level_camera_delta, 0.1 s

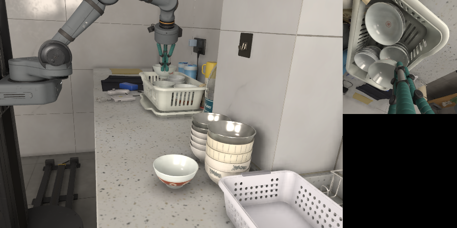R -22 187 1244, -1 93 37, 5 37 -93, 7. Camera 394, 1 31 95, 100 -5 0

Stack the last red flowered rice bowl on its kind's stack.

R500501500500500500493
